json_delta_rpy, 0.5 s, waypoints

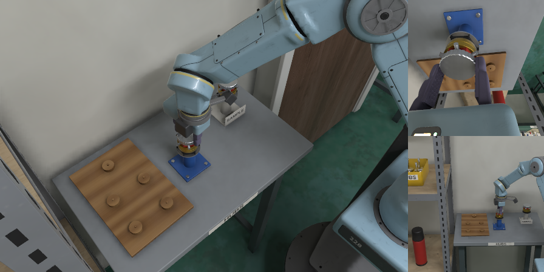R 341 -431 130, 0 0 -100, -11 99 0, 48. Camera 650 -51 805, -39 -45 -80, -75 66 0

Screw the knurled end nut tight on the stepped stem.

{"arm": {"position": {"x": 24.0, "y": -12.0, "z": -0.2}, "rotation": {"roll": -0.2, "pitch": -0.1, "yaw": -65.5}, "grip": 0.53}}
